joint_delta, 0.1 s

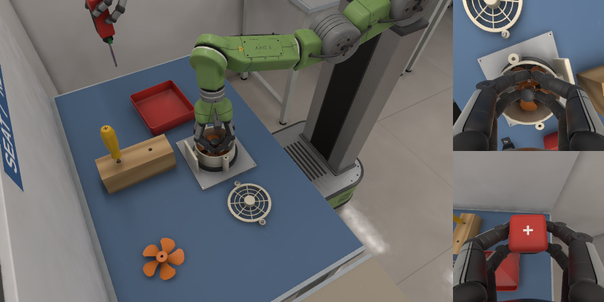R joints 4 8 57 59 35 -94 110, 724 -219 297, 70 6 -71, 8 -100 0, 35, tips 18 -26 146, 18 25 146, -18 25 146, -18 -26 146. L joints -10 8 43 48 29 -119 -152, 580 158 68, 7 19 -98, 93 -36 0, 1, tips 18 11 143, 18 -6 142, -18 -18 146, -18 18 146. Torso joints 758. Base. Camera 819 655 747, -30 -54 -79, -88 48 1

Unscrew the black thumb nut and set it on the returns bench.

R500499501501500499501485t500530486i501458478m501459479r501541480 L500501502495501497516499t500500500i500500500m500511496r500488496 B500500500
